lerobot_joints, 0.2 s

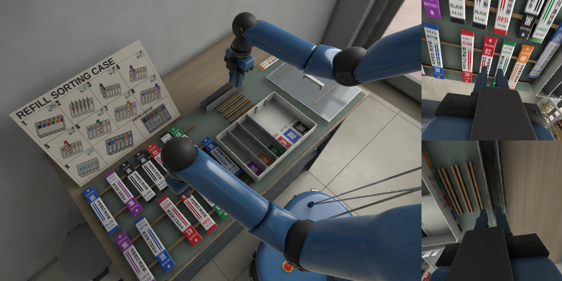R joints -5 34 61 6 -93 -76, 635 -148 77, 2 10 -99, 99 -15 1, 22. L joints 8 8 105 0 -113 -15, 473 267 107, 0 0 -100, -13 -99 0, 22. Torso joints 709. Base. Camera 246 395 830, 35 -34 -87, -76 -65 -5
{"right_j1.pos": -4.7, "right_j2.pos": 33.7, "right_j3.pos": 60.7, "right_j4.pos": 5.8, "right_j5.pos": -92.6, "right_j6.pos": -76.4, "right_grip.pos": 23, "left_j1.pos": 7.6, "left_j2.pos": 8.4, "left_j3.pos": 104.8, "left_j4.pos": 0.1, "left_j5.pos": -113.3, "left_j6.pos": -14.7, "left_grip.pos": 23, "t1.pos": 708.7, "forward.pos": 0.0, "left.pos": 0.0, "turn_left.pos": 0.0}

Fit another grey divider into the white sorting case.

{"right_j1.pos": -5.6, "right_j2.pos": 34.6, "right_j3.pos": 55.8, "right_j4.pos": 5.7, "right_j5.pos": -88.6, "right_j6.pos": -75.9, "right_grip.pos": 23, "left_j1.pos": 7.6, "left_j2.pos": 8.5, "left_j3.pos": 104.8, "left_j4.pos": 0.1, "left_j5.pos": -113.3, "left_j6.pos": -14.7, "left_grip.pos": 23, "t1.pos": 708.7, "forward.pos": 0.0, "left.pos": 0.0, "turn_left.pos": 0.0}
